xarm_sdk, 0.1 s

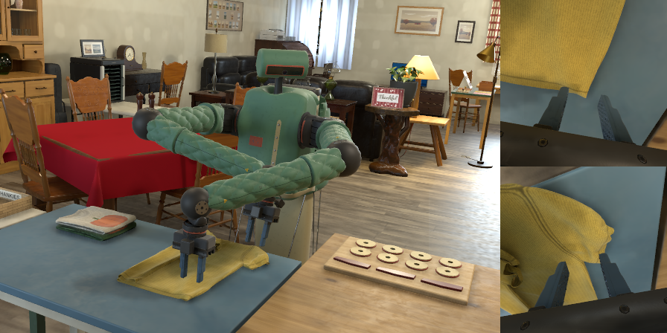R 688 224 74, 29 -4 -96, 8 100 -1, 43. L 1003 180 69, 5 0 -100, 1 100 0, 42. Base. Camera 2171 892 746, -87 -41 -25, -44 90 6
right.set_servo_cartesian([688.3, 224.4, 74.4, -179.2, 16.8, 175.4])
right.set_gripper_position(334)
left.set_servo_cartesian([1003.1, 180.1, 68.6, -179.9, 3.1, 179.7])
left.set_gripper_position(322)
base.move(0.0, 0.0, 0.0)

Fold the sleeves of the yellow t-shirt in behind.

right.set_servo_cartesian([692.3, 240.3, 69.8, -179.9, 17.7, 170.7])
left.set_servo_cartesian([1003.1, 180.1, 68.8, -180.0, 3.1, 179.7])
